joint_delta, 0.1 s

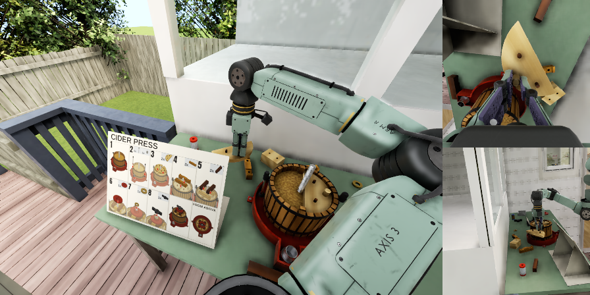R joints 40 112 -75 106 115 -97 -31, 654 133 986, 0 0 -100, 98 19 0, 14. Torso joints 610. Base. Head 22 40. Camera 235 32 1350, 71 29 -64, 38 -93 0

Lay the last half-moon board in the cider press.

R521509508512511502590493 B500500500 E499500
